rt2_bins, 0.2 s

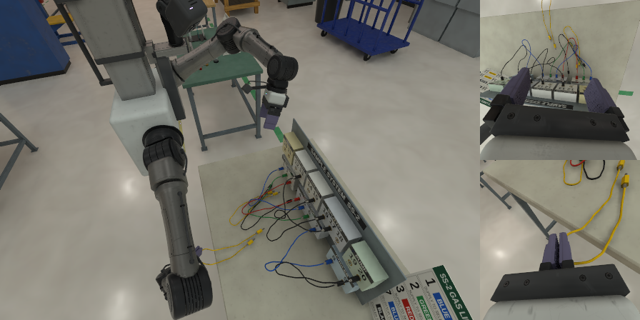R 34 -352 46, 62 63 -47, 71 -71 0, 4. L 401 -165 524, -34 -21 -92, 17 94 -28, 94. Base. Camera 175 -768 1033, 13 66 -74, 96 -26 -6

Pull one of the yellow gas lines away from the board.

0 118 114 121 128 128 128 240 128 128 128 128 128 128 0 128 128 128
